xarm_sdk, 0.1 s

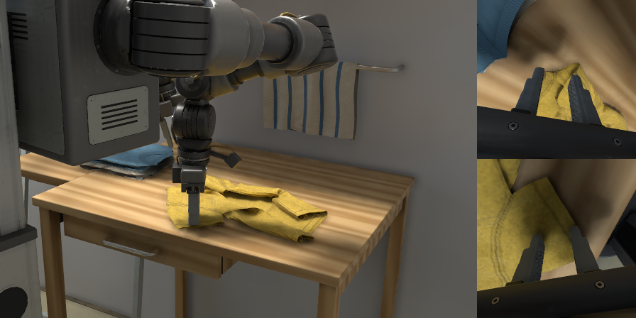R 349 -56 19, 0 0 -100, -78 -62 0, 32. L 547 176 97, 17 -22 -96, 58 -76 27, 31. Base. Camera -528 -834 524, 76 57 -31, 61 -79 3
right.set_servo_cartesian([348.8, -56.0, 19.1, -179.9, 0.1, -51.5])
right.set_gripper_position(249)
left.set_servo_cartesian([547.4, 176.1, 96.8, 164.0, 0.1, 37.3])
left.set_gripper_position(242)
base.move(0.0, 0.0, 0.0)

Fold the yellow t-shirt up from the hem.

right.set_servo_cartesian([349.0, -54.8, 13.8, -179.9, 0.1, -51.6])
left.set_servo_cartesian([547.3, 176.0, 96.8, 164.0, 0.1, 37.3])
base.move(0.1, 0.0, 0.0)
